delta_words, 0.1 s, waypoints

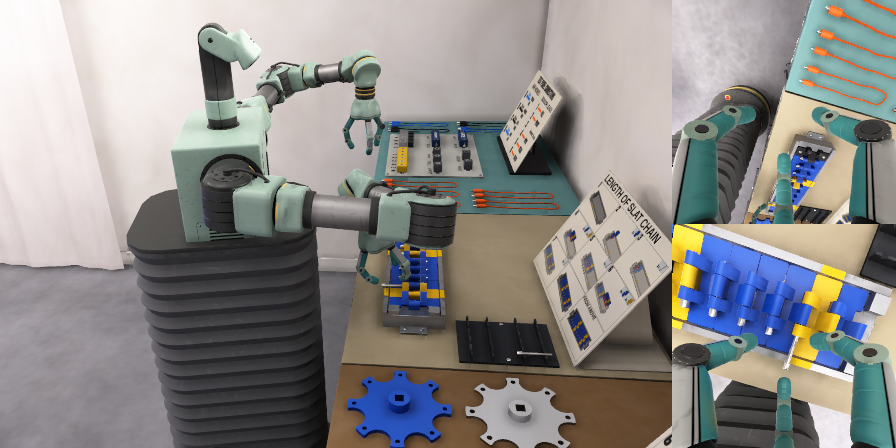R 103 737 1176, 31 95 6, -31 15 -94, 66, tips 0 -41 143, 35 20 143, -35 21 143. L 68 593 1681, 0 100 0, 77 0 63, 72, tips 0 44 146, 38 -22 147, -38 -22 146. Base. Camera 807, -2 45 89, 100 4 0

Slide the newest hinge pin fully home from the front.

R right 8 down 9 near 1 ccw 1 tipleft 1 close 1t500500499i500500500m500500500 L right 0 tipaway 0 open 1t500500500i500500500m501500500 B500500501
